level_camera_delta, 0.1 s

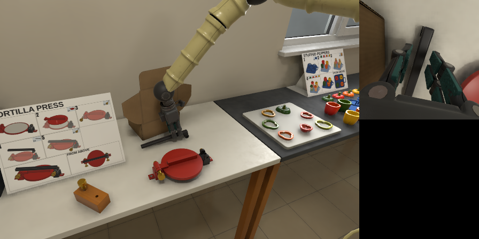R -21 569 802, 19 97 15, 38 7 -92, 36. Base. Camera 621, 0 53 85, 100 0 0

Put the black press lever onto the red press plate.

R501510500500500500500 B500500500
